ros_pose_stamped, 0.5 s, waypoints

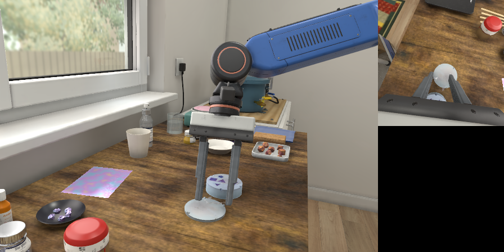R 414 622 29, -30 23 -92, 62 79 0, 50. Camera -45 887 314, 88 -39 -26, -40 -92 4
pose: {position: {x: 0.4136, y: 0.6216, z: 0.0294}, orientation: {x: -0.322, y: -0.927, z: -0.063, w: 0.183}}
gripper: {position: 0.0500}

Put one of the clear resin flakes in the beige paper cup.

pose: {position: {x: 0.4673, y: 0.6327, z: 0.0840}, orientation: {x: -0.345, y: -0.919, z: -0.076, w: 0.176}}
gripper: {position: 0.0493}
